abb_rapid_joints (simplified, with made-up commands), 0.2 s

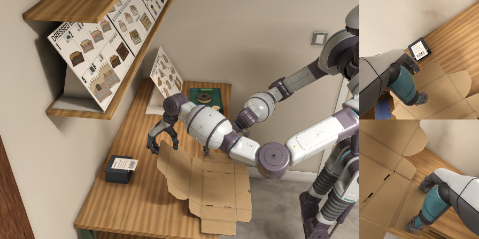R joints 37 34 -57 115 8 -81 66, 588 -61 864, 6 4 -100, 100 -7 6, 99, tips 21 -2 154, 30 118 155, 7 116 154. L joints 74 26 -55 72 50 -87 31, 836 145 1059, -28 3 -96, -96 6 28, 61, tips 21 -18 153, 30 -99 154, 6 -99 154. Torso joints 563. Base. Camera 699 1495 2149, 5 -82 -57, -100 -5 0
T_ROB_R: MoveAbsJ [37.3,34.5,-56.7,115.2,8.2,-80.6,66.0], v10, fine, tool0;
T_ROB_R: g_MoveTo 98.6;
T_ROB_R: Set_thumb [20.5,-1.7,154.0];
T_ROB_R: Set_index [29.9,118.3,154.8];
T_ROB_R: Set_middle [6.6,116.1,153.9];
T_ROB_L: MoveAbsJ [74.0,26.1,-55.2,72.3,50.3,-87.0,30.9], v10, fine, tool0;
T_ROB_L: g_MoveTo 60.5;
T_ROB_L: Set_thumb [21.4,-18.0,153.0];
T_ROB_L: Set_index [29.6,-98.9,154.1];
T_ROB_L: Set_middle [5.6,-98.8,154.3];
Set_torso [563.2];
Set_base [0.0,0.0,0.0];

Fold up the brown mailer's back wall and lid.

T_ROB_R: MoveAbsJ [37.6,34.1,-56.2,113.9,10.8,-81.0,65.4], v40, fine, tool0;
T_ROB_R: g_MoveTo 101.0;
T_ROB_R: Set_thumb [21.3,-3.2,154.0];
T_ROB_R: Set_index [29.9,118.5,154.8];
T_ROB_R: Set_middle [5.9,118.6,154.4];
T_ROB_L: MoveAbsJ [71.3,31.1,-53.3,84.5,49.6,-88.3,36.1], v300, fine, tool0;
T_ROB_L: g_MoveTo 60.2;
T_ROB_L: Set_thumb [21.6,-17.4,153.8];
T_ROB_L: Set_index [29.6,-97.8,154.0];
T_ROB_L: Set_middle [5.6,-98.1,154.9];
Set_base [0.1,0.0,0.0];
